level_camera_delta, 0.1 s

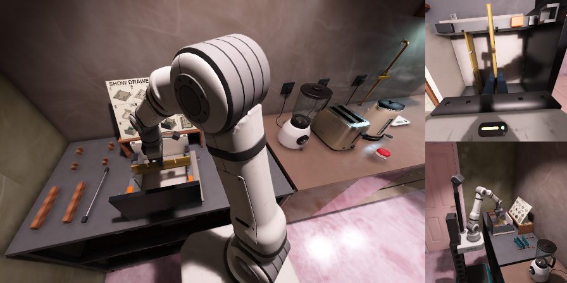R -216 527 393, 0 100 0, 22 0 -98, 5. Base. Camera 739, 0 71 70, 100 0 0

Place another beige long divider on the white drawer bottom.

R486516488500501500495 B500500500
